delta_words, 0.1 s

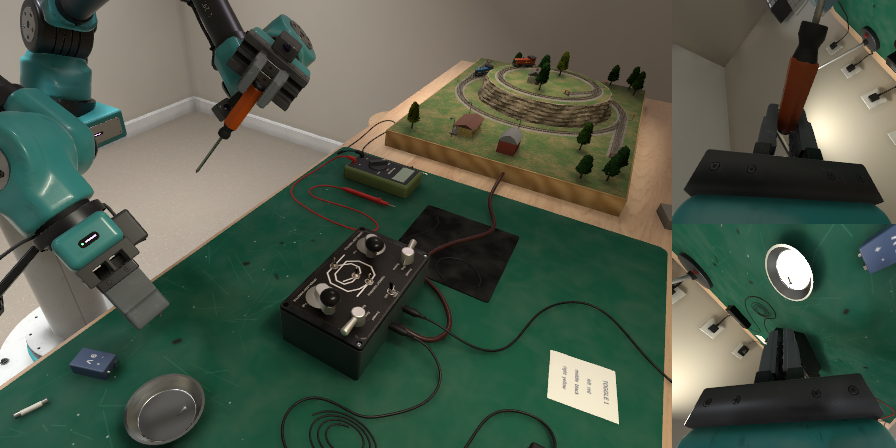R -182 356 322, 60 75 -28, -48 62 62, 4. L -83 190 530, -5 -7 -100, 79 60 -8, 17. Camera 465, 3 60 80, 100 -4 0

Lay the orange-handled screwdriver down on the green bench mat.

R left 1 down 9 near 21 tipnear 3 tipleft 8 close 4 L right 4 down 23 near 5 tipaway 1 cw 3 tipleft 10 close 17
